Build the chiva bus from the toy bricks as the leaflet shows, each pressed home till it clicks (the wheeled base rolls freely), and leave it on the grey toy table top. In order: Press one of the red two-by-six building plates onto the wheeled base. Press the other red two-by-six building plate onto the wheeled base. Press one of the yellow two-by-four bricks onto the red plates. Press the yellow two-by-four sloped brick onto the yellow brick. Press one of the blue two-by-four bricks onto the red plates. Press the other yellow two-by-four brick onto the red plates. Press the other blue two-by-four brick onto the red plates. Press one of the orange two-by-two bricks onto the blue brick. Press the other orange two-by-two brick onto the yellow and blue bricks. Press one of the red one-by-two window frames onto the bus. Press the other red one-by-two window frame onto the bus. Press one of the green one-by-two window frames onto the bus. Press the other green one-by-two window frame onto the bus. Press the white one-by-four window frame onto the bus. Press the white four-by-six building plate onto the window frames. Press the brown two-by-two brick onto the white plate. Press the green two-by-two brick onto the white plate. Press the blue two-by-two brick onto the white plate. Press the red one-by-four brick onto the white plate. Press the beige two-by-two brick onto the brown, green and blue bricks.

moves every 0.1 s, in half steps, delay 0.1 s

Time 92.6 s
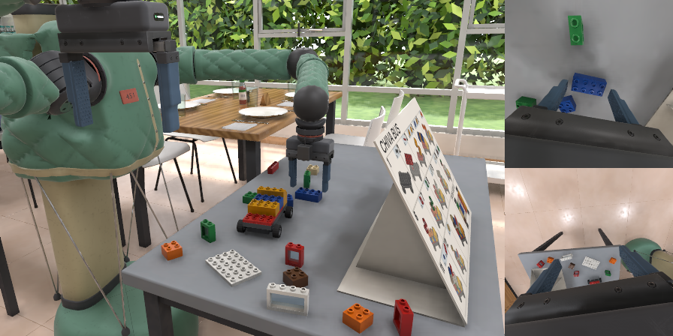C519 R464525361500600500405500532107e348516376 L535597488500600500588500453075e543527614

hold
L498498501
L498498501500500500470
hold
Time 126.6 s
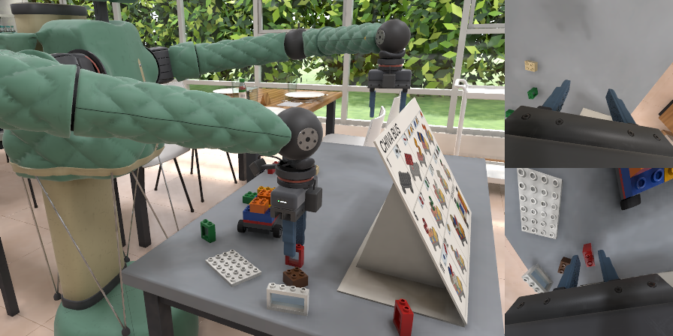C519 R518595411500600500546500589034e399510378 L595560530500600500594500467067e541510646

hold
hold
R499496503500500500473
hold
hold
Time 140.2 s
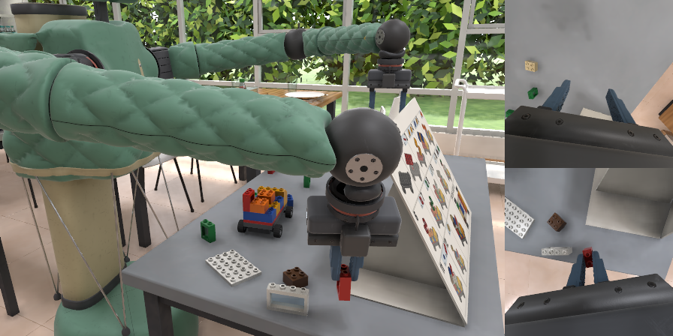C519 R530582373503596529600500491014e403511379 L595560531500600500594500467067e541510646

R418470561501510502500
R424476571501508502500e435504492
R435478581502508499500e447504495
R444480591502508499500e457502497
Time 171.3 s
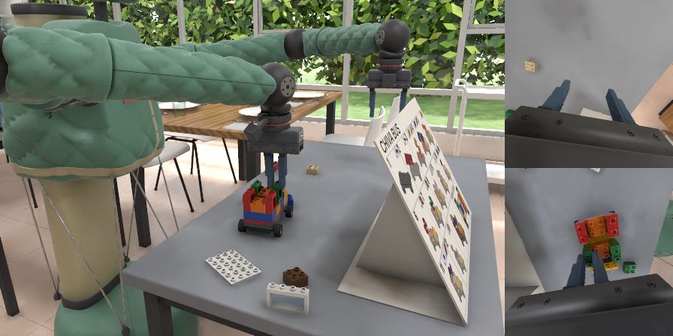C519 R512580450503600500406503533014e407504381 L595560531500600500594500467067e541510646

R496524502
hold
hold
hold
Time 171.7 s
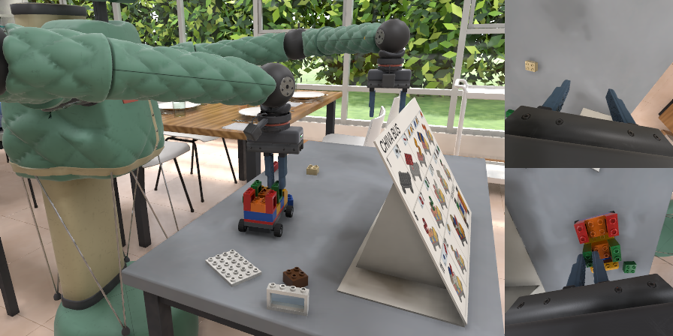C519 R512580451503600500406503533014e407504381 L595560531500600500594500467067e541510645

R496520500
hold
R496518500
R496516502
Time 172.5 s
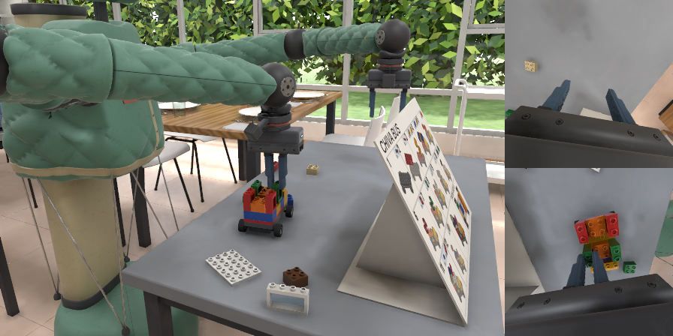C519 R512580451503600500406502533014e407504381 L595560530500600500594500467067e541510645

R496498502
R496492502
R497490503
R497488503
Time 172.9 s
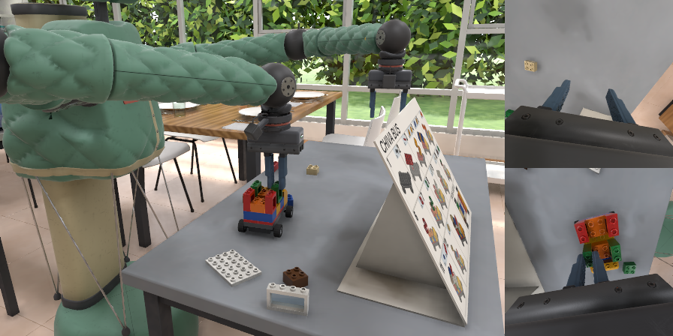C519 R512580450502600500406502533014e407504381 L595560530500600500594500467067e541510646

R497492503
hold
hold
hold
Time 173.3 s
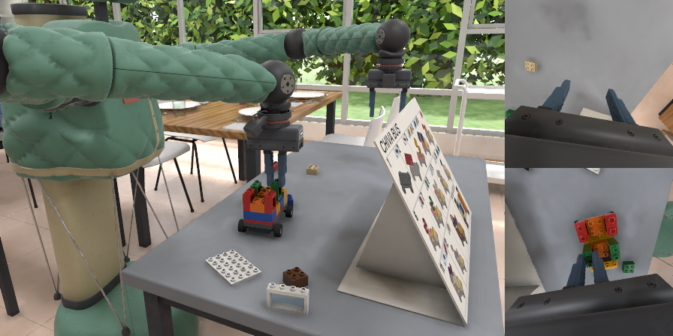C519 R512578450502600499406502533014e407504381 L595559531500600500594500467067e541510646

hold
hold
hold
hold
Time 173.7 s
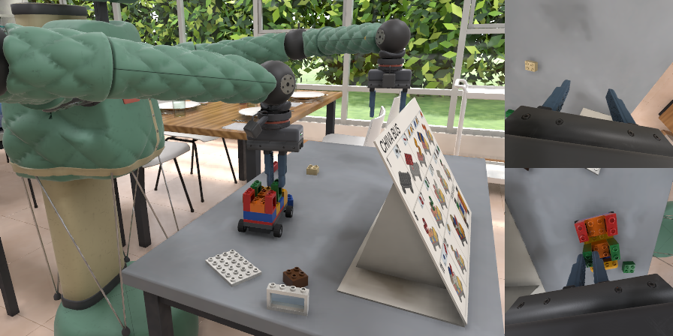C519 R512579450502600500406502533014e407504381 L595560530500600500594500467067e541510646

R499500503499500503500
R502504504498500505500
R502506504
R501506502
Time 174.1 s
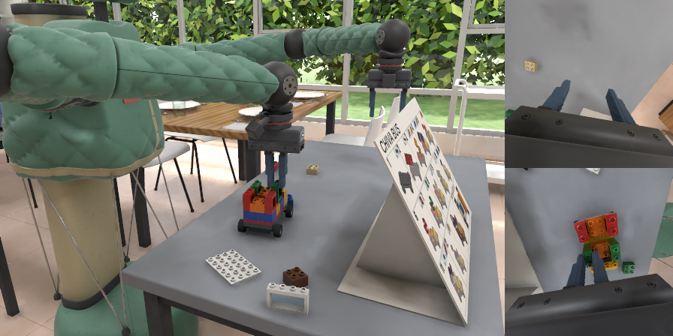C519 R512579451500600499406500533014e408504381 L595560531500600500594500467067e541510646

R498504501
R496504502
hold
R497506503
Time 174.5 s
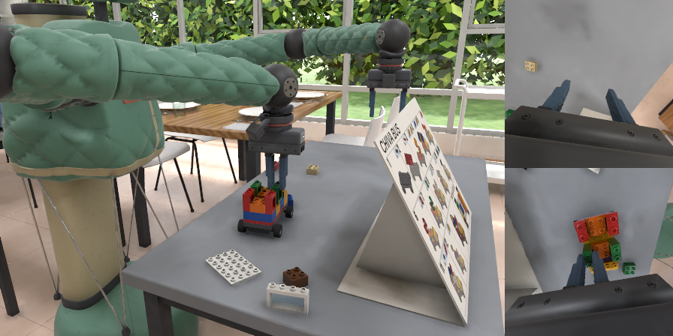C519 R512580451500600499406501533014e409504381 L595559530500600500594500467067e541510646

R497508503
R496512502
R496514502
R496518502
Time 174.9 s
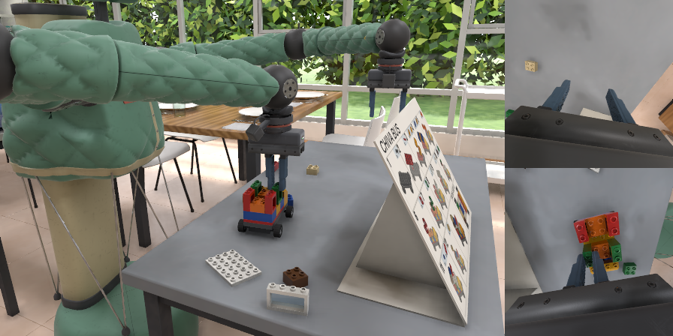C519 R512581451501600499406501533014e409504381 L595559531500600500594500467067e541510646

hold
hold
R496516502
R496514502
R496512502e515498504
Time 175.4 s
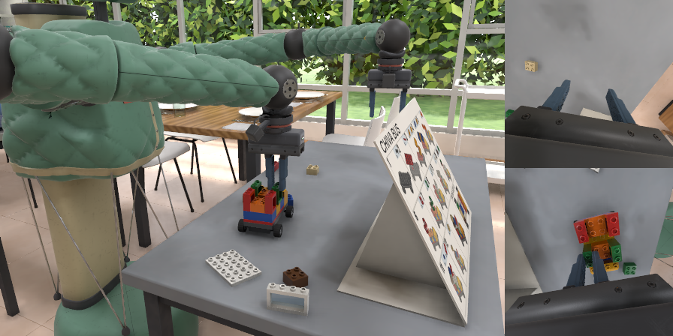C519 R512581451501600499406501533014e409505381 L595560531500600500594500467067e541510645

R496510502
hold
hold
hold
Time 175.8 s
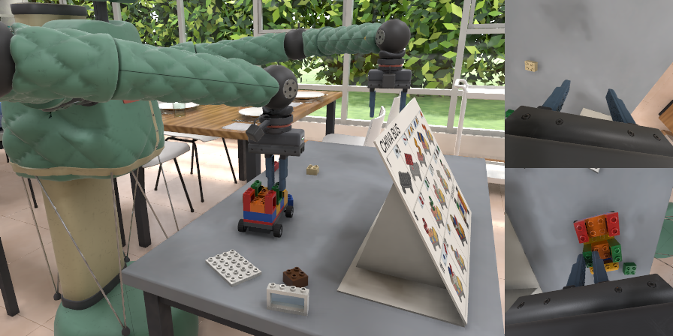C519 R512581451501600499406501533014e409503381 L595560530500600500594500467067e541510645

hold
R496502502
R496496502
R496492502
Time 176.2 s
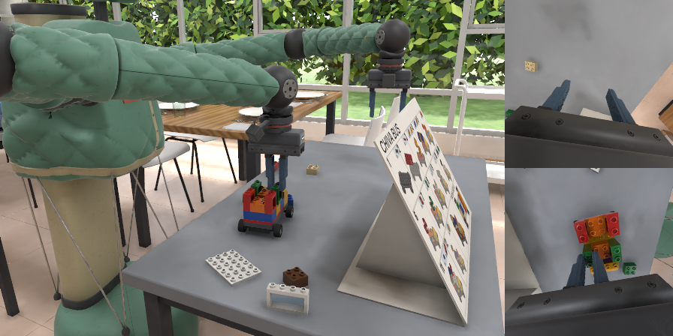C519 R512581451501600499406501533014e409503381 L595560530500600500594500467067e541510646

R496488502
hold
R499492503
hold
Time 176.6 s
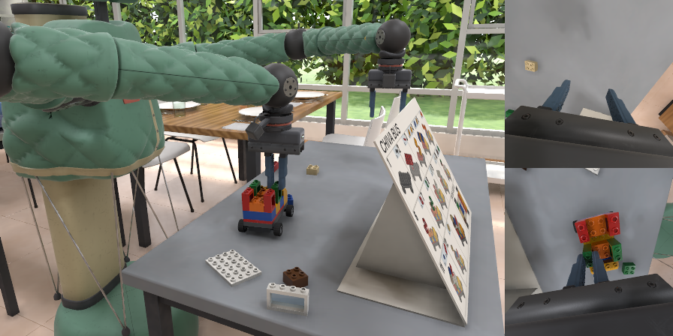C519 R512580451500600499406500533014e409503381 L595560530500600500594500467067e541510646

hold
hold
hold
hold
hold
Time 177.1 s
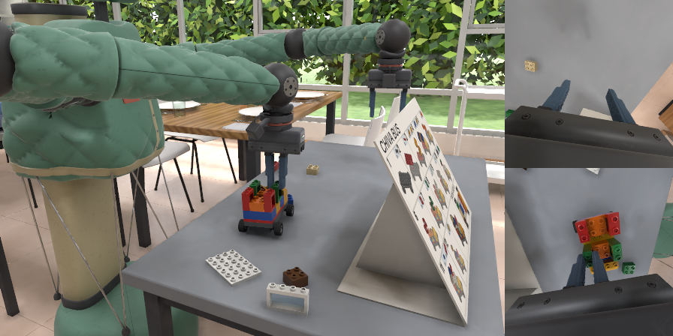C519 R512580451500600499406500533014e409503381 L595560530500600500594500467067e541510646

R499502503
R499510503
R497514503
R496514502
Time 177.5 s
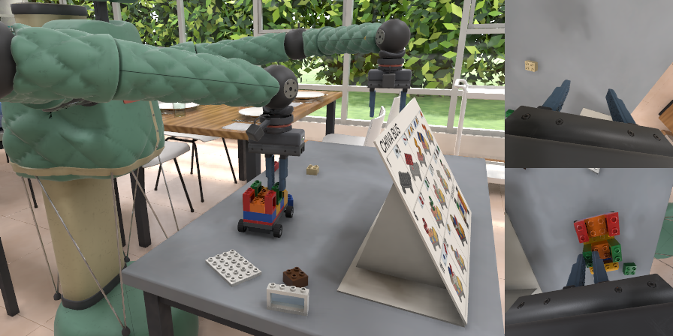C519 R512581451500600499406501533014e409503381 L595560531500600500594500467067e541510646

R496520502
R496524502
hold
hold
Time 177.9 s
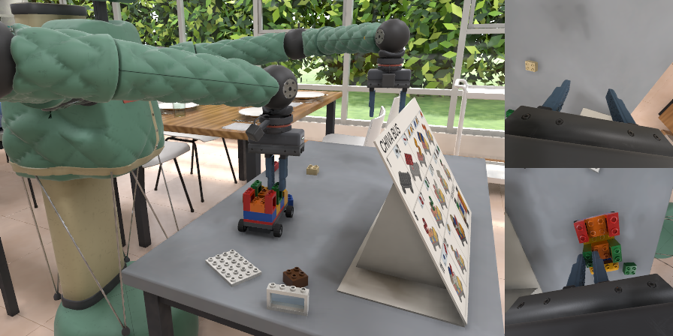C519 R512581451501600499406501533014e409504381 L595559531500600500594500467067e541510646

R496522500
R496518500
R496514502
R496510502
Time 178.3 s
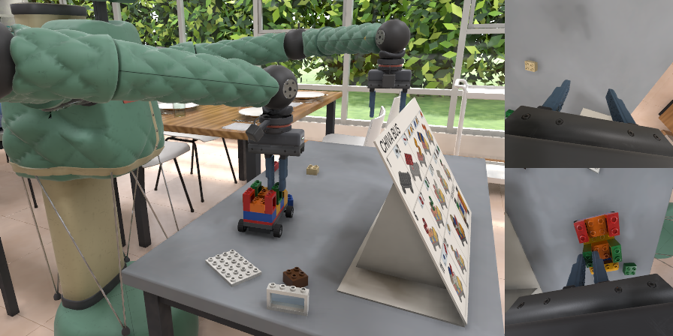C519 R512581451501600499406501533014e409504381 L595560531500600500594500467067e541510645

hold
hold
hold
hold
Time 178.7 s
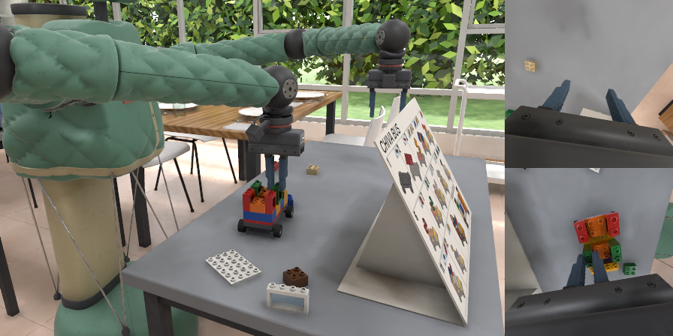C519 R512581451501600499406501533014e409504381 L595560530500600500594500467067e541510645

R496504502
R498500501500498500512
hold
R499498503
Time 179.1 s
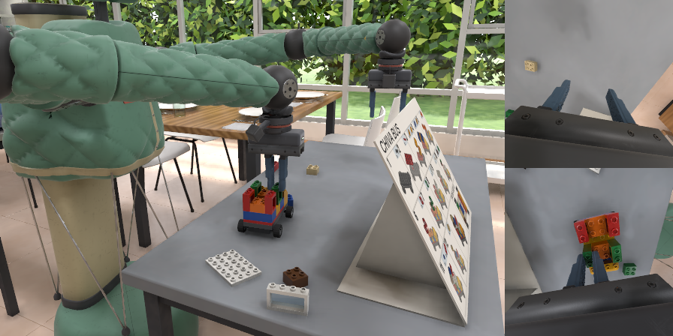C519 R512581450501600499405501532018e409504381 L595560530500600500594500467067e541510646

hold
hold
hold
R497498503
hold
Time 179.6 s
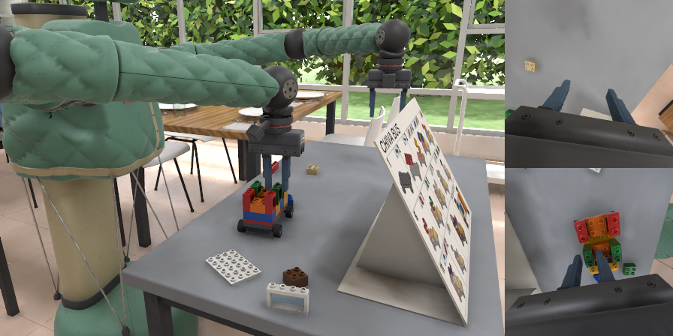C519 R512581451501600499405501532026e409504381 L595560531500600500594500467067e541510646

hold
R499490503
R499482503
R499472503
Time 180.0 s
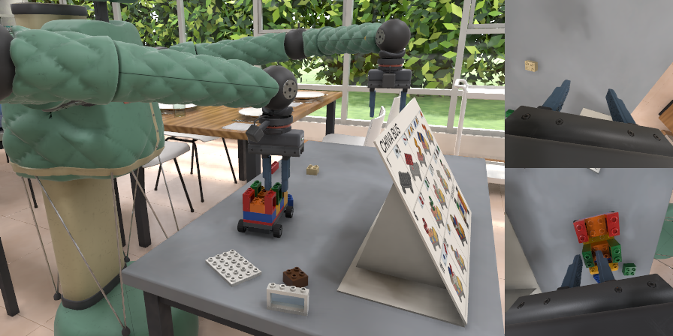C519 R512581451500600499405501532026e409504381 L595560530500600500594500467067e541510646

R499468498500502500508e510486507
R499474483500512500500
R499480463500524500500
R498488451500532500500
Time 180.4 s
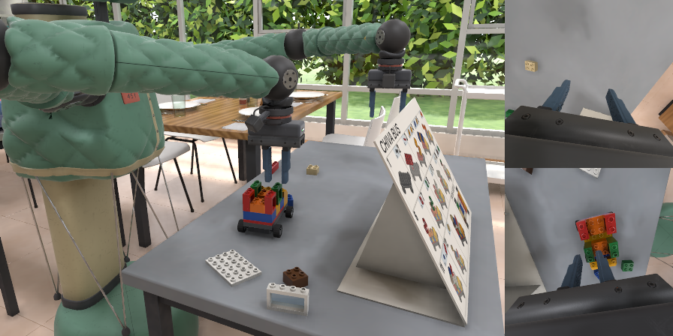C519 R512576449501600499406501535034e407502381 L595560531500600500594500467067e541510646

R498492446500534500500
R497494440500536500500
R498494437500538500500
R499498435500540500500e485506496
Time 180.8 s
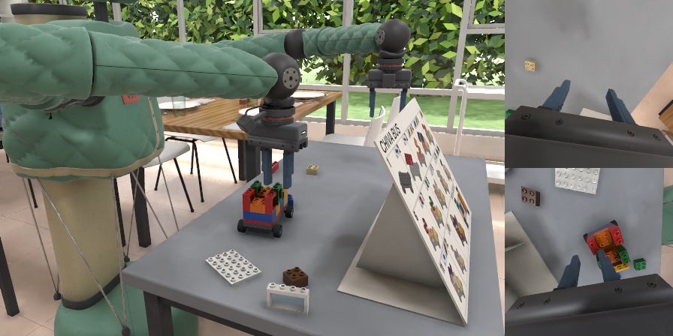C519 R512574438500600499417500556034e401504379 L595560530500600500594500467067e541510646

R500502436500540500500e488504497
R498504437499540498500
R498506437497540499500
R498510437498540501500
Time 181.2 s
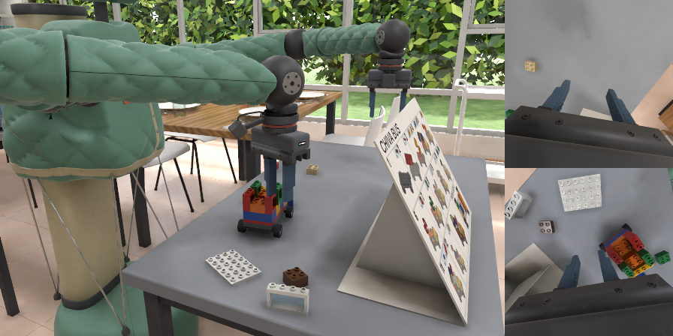C519 R512575424500600500437500578034e395505378 L595560531500600500594500467067e541510646

R498512437500540500500
R498514437500540500500
R498514437499540498500e497504499
R499514439499538498500
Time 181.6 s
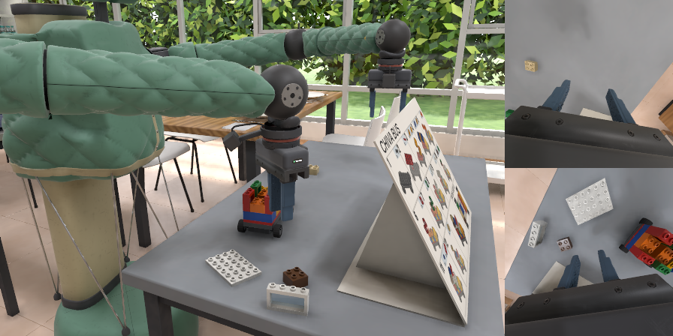C519 R512578411500600500462500593034e391508377 L595560530500600500594500467067e541510646

R498512435500540500500
R498514437500540500500
R499514439500538500500
R499518439498540501500
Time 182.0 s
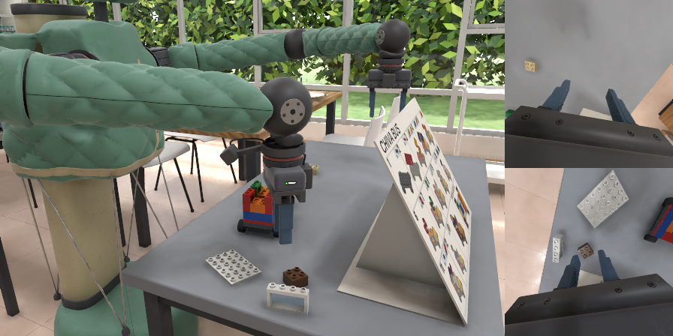C519 R512582397500600500490500599034e388509376 L595560530500600500594500467067e541510646

R498518442497540499500
R499516448499534498500
R498514457500528500500
R498510470500522500500e519496503
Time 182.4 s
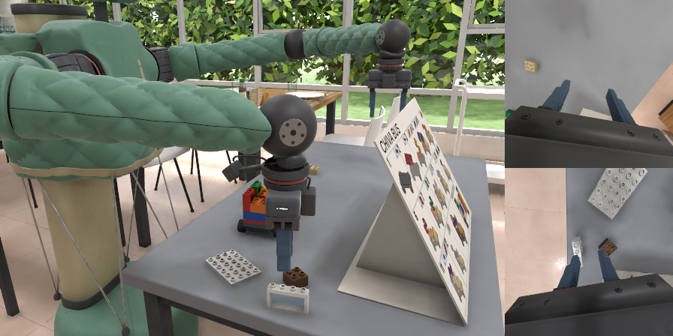C519 R512586385500600500517500599034e386512375 L595560530500600500594500467067e541510646

R498508481500516500500e519496503
hold
R499498498
hold
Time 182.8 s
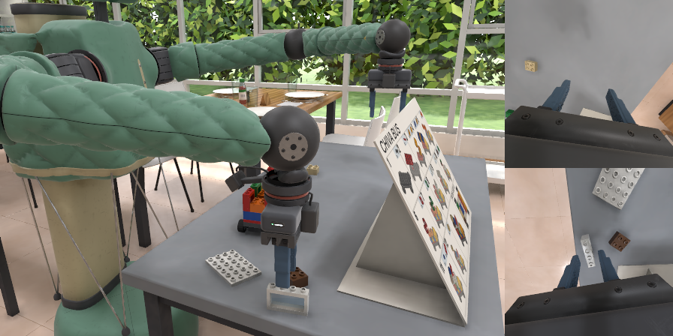C519 R512589380500600501529500596034e386512376 L595560531500600500594500467067e541510646

hold
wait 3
R501502502
R503508501
R502518499500498500500
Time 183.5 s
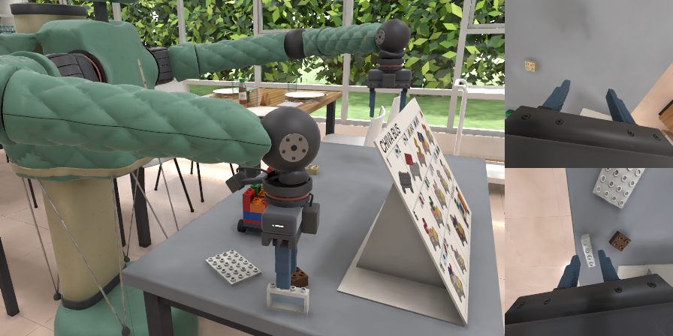C519 R512589379500600500528500596034e387512376 L595560530500600500594500467067e541510646

R500522500
R498522501
R499518503
R499510503
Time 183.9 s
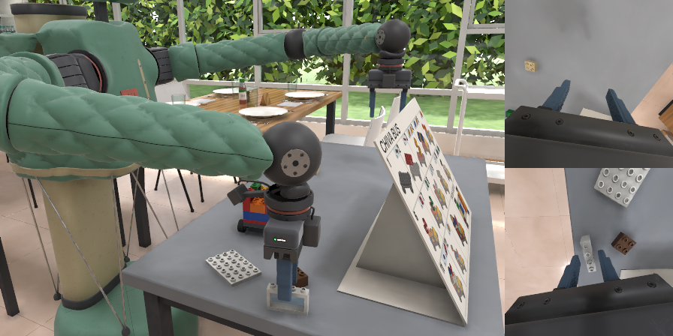C519 R513594379500600501528500596034e388513375 L595560530500600500594500467067e541510646

R499504503
hold
hold
R498496501497500499473
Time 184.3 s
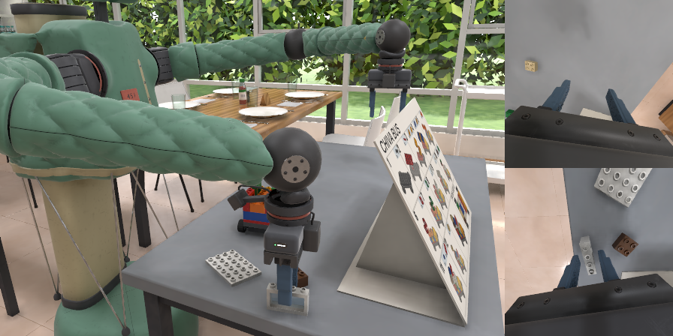C519 R513596379500600500528500596034e388514375 L595560530500600500594500467067e541510646

hold
R499496503500500500500
hold
hold
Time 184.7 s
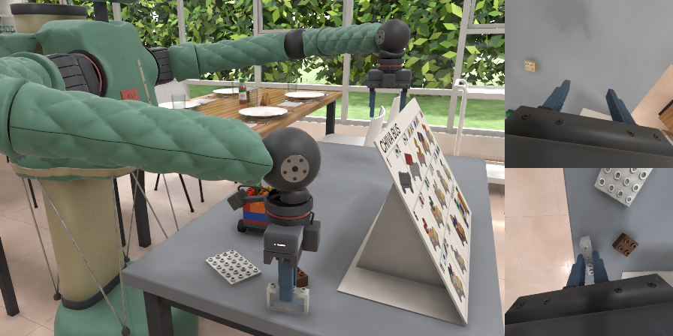C519 R513596379500600500528500596014e388514375 L595560530500600500594500467067e541510646

hold
R496486502
R496474506
R498462529
R497454556500502500500
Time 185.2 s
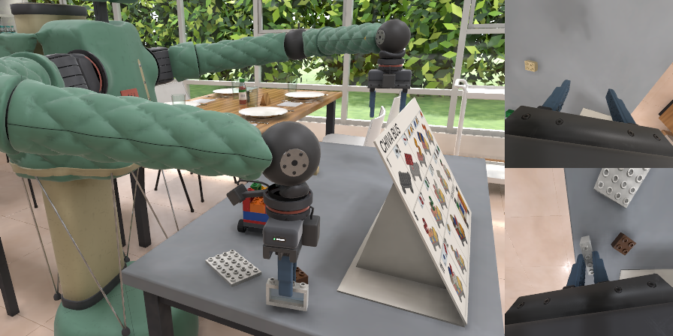C519 R512593380500600500528500596014e387513375 L595560530500600500594500467067e541510646

R496448574e519482504
R495446583e515478504
R494446590500502500500e522480505
R493444597e522480505
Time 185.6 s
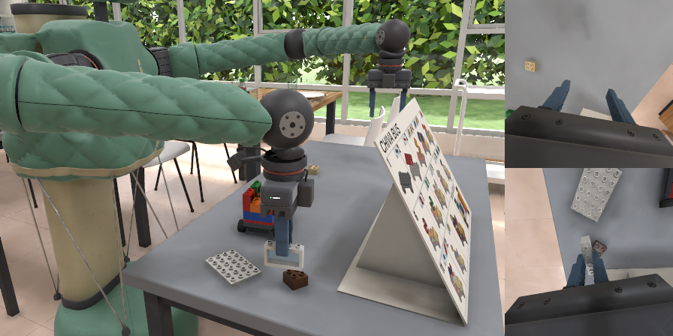C519 R512583395500600500529500596014e387510376 L595560531500600500594500467067e541510646

R494446599501502502500e529478507
R493446602501502502500e536480508
R493452602e539480509
R494456605500502500500e542476510
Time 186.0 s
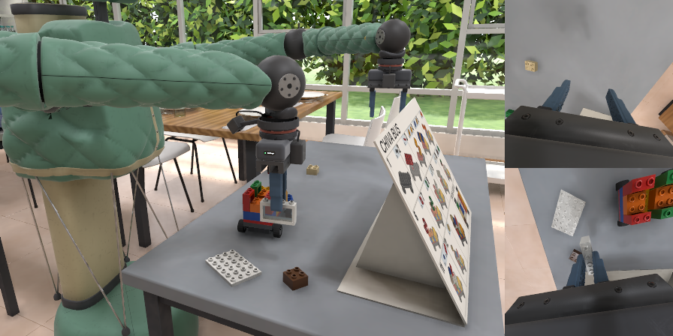C519 R511573415500600500530500595014e390506377 L595560531500600500594500467067e541510646

R493466606e547476512
R493476608500502500500e552478514
R493490608e555480515
R494498605502502499500e560484517
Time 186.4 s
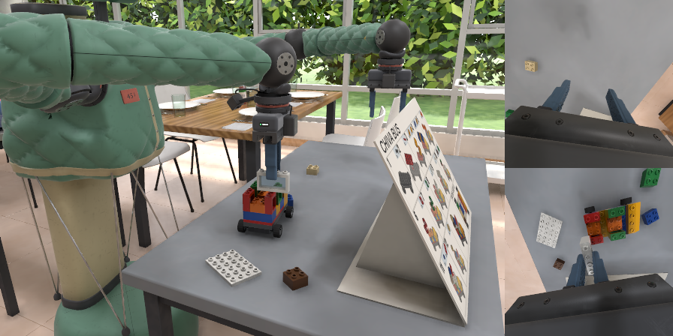C519 R510567436500600499531501595014e396501379 L595560531500600500594500467067e541510646

R495502596e557486516
R495504581502502499500e553490516
R494506560
R496506541
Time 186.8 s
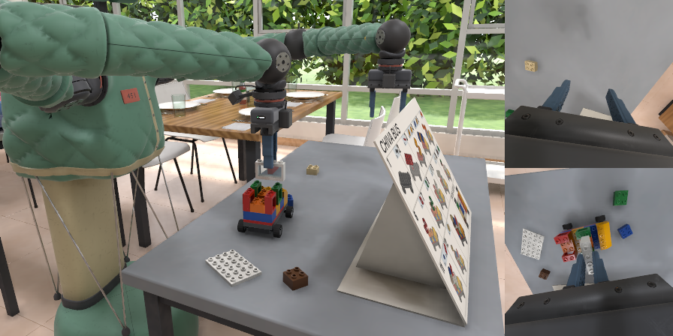C519 R509569455500600500533500594014e406497382 L595560530500600500594500467067e541510646

R497502523
hold
hold
hold
hold
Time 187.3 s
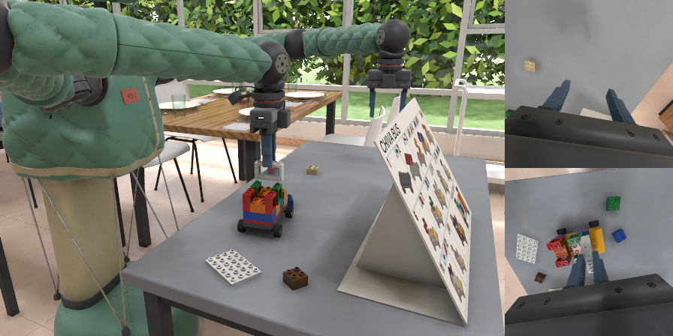C519 R508569459500600500533500595014e409497382 L595560530500600500594500467067e541510646

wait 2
R499500503498500501500
R500504504497500503500
R500506504
R499506503498500501500
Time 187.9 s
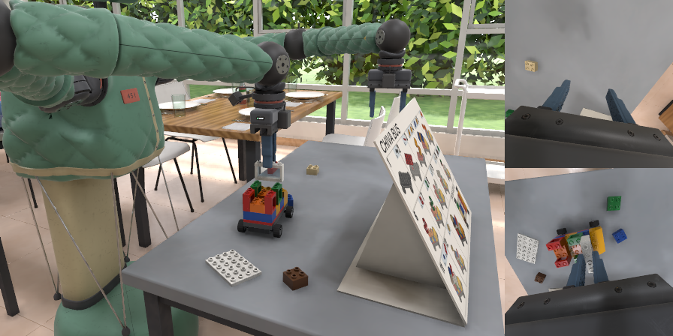C519 R509570459500600499533501595014e410497383 L595560531500600500594500467067e541510646

R496506502
R497508503
R499512503
R499516503
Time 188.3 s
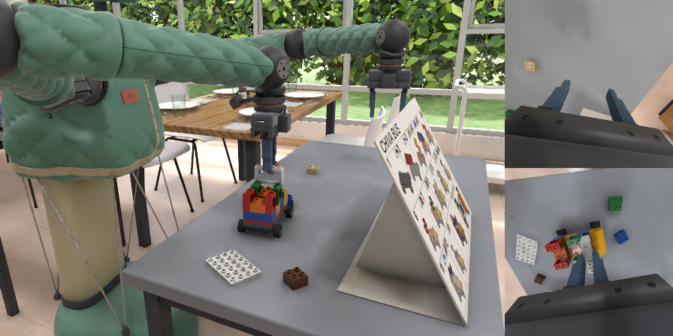C519 R508572459499600499533502594014e410497383 L595560530500600500594500467067e541510646

R499516503
R499516503
hold
hold
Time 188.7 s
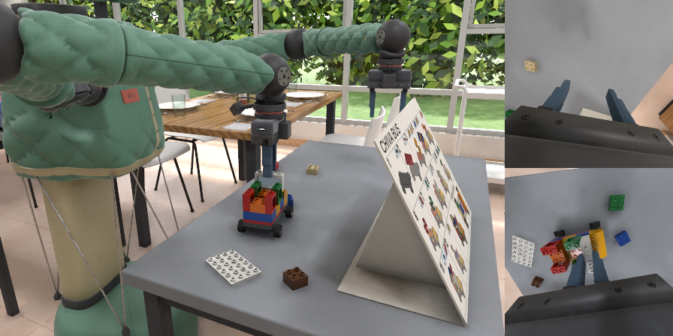C519 R509576459499600499533502594014e411499383 L595560530500600500594500467067e541510646

hold
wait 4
R497500499
R495500498
R496502500
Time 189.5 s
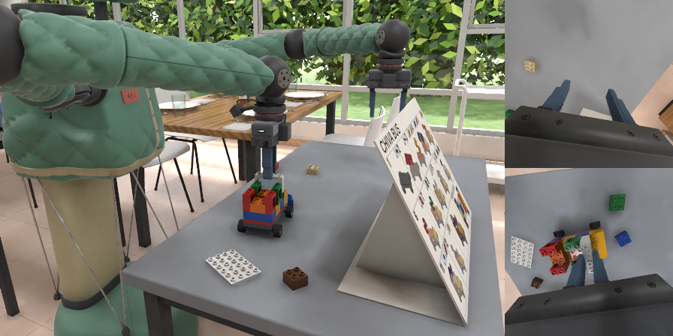C519 R509577459499600499533502594014e411499383 L595560530500600500594500467067e541510646

R498502501
R499504503
R499506503
R499508503
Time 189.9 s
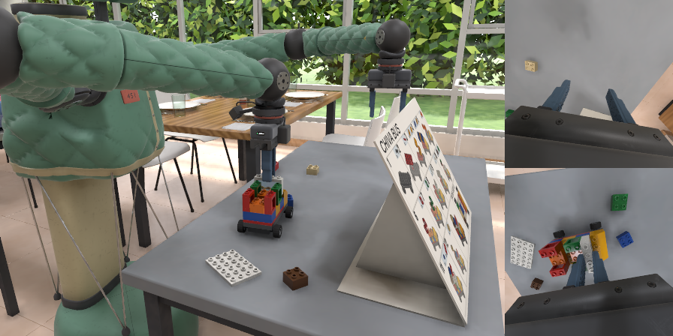C519 R508578458499600499533502594014e411500382 L595560530500600500594500467067e541510646

R500506504e515500504
R500506504
R501508502
hold
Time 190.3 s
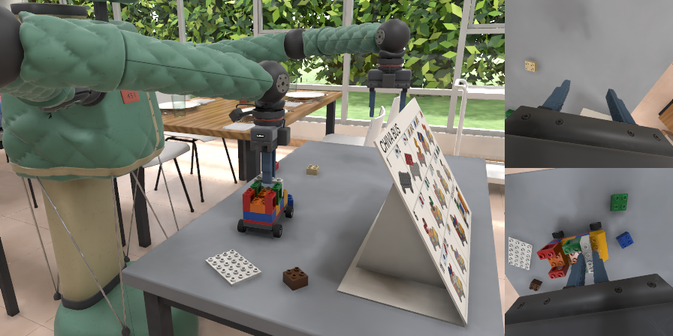C519 R508579459500600499533501594014e411500383 L595559531500600500594500467067e541510646

R502510499
R502516499
R500522500
R498526501
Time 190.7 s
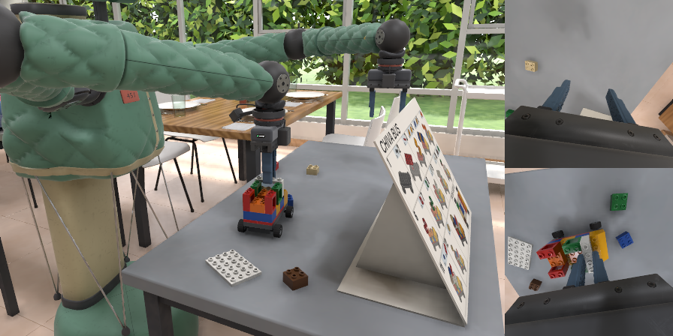C519 R508579459500600499533501595014e411500383 L595560531500600500594500467067e541510645

R498530501
hold
hold
R499526498
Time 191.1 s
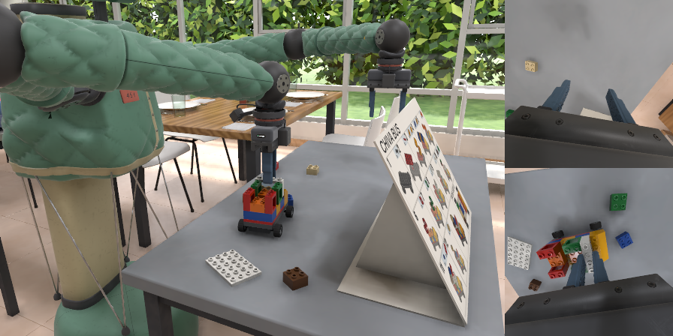C519 R509579459500600499533501595014e412500383 L595560531500600500594500467067e541510645

R499524498
R499520498
R497518499
hold
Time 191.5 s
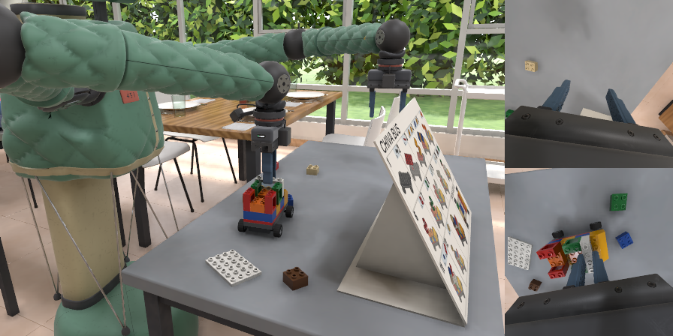C519 R509579459499600499533501595014e412500383 L595560531500600500594500467067e541510645

hold
R498508501
R498498501
R498494501
